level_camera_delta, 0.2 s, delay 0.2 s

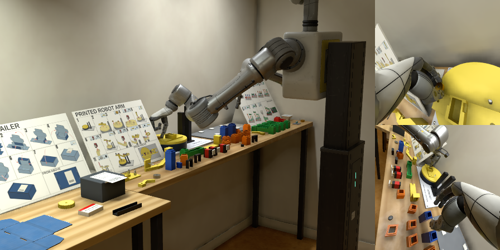R 229 412 2550, 0 100 0, -97 0 -22, 43, tips 14 21 134, 26 80 135, 7 80 135, -11 43 71. L -144 517 2327, 0 100 -1, 99 0 12, 18, tips 16 -34 134, 25 -69 135, 6 -67 134, -11 -44 67. Base. Camera 604, 0 20 98, 100 0 0

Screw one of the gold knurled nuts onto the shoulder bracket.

R499500499500500500501t500500500i500500500m500501500r500500500 L500500498501603499485t501486496i499507498m500505498r500499495 B500500500
